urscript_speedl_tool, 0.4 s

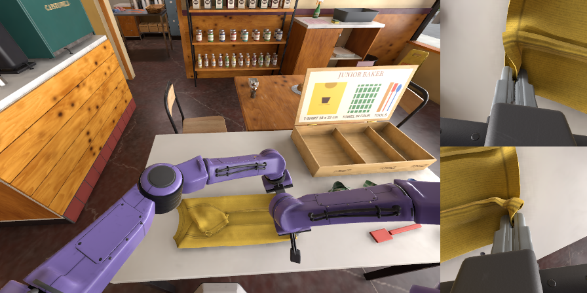R 252 618 199, 38 92 8, 92 -39 4, 4. L 243 618 336, 39 92 -4, -92 39 -6, 5. Base. Head 0 46. Camera 655, 0 72 70, 100 0 0

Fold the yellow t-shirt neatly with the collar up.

speedl(in_tool([0.002, 0.002, -0.011, 0.00, 0.00, 0.00]), a=5) # right
rq_move(255) # right
speedl(in_tool([0.002, -0.001, -0.011, 0.01, 0.00, 0.00]), a=5) # left
rq_move(236) # left
set_base([0.000, 0.000, 0.000])
set_head([0.00, 0.00])
